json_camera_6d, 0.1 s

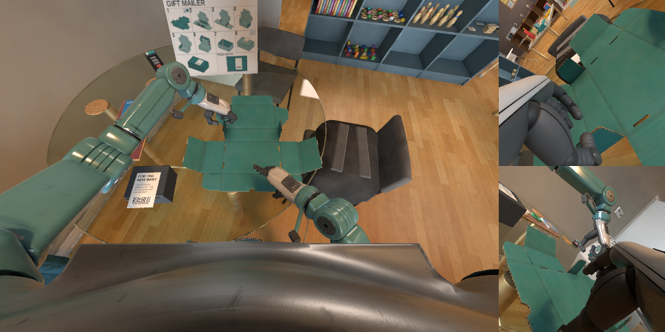R 50 46 519, -32 7 94, -55 -82 -13, 69, tips 15 -12 123, 15 101 125, 6 43 74. L -101 -158 625, -1 38 93, -100 6 -4, 13, tips 17 -27 106, 17 -67 107, 6 -43 74. Base. Head 0 62. Camera 564, 0 -47 -88
{"right": {"position": [0.050, 0.046, 0.519], "rotation": [-0.770, 0.562, -0.303, -0.551, -0.825, -0.128], "gripper": 0.069, "thumb": [0.015, -0.012, 0.123], "index": [0.015, 0.101, 0.125], "middle": [0.006, 0.043, 0.074]}, "left": {"position": [-0.101, -0.158, 0.625], "rotation": [0.074, 0.924, -0.374, -0.997, 0.064, -0.039], "gripper": 0.013, "thumb": [0.017, -0.027, 0.106], "index": [0.017, -0.067, 0.107], "middle": [0.006, -0.043, 0.074]}, "base": [0.000, 0.000, 0.000], "head": [-0.001, 1.080]}

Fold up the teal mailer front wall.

{"right": {"position": [0.048, 0.048, 0.518], "rotation": [-0.770, 0.563, -0.301, -0.538, -0.826, -0.169], "gripper": 0.065, "thumb": [0.015, -0.006, 0.123], "index": [0.015, 0.101, 0.124], "middle": [0.006, 0.044, 0.074]}, "left": {"position": [-0.101, -0.154, 0.631], "rotation": [0.074, 0.924, -0.374, -0.997, 0.064, -0.039], "gripper": 0.013, "thumb": [0.017, -0.027, 0.106], "index": [0.017, -0.067, 0.107], "middle": [0.006, -0.044, 0.074]}, "base": [0.000, 0.000, 0.000], "head": [-0.001, 1.079]}
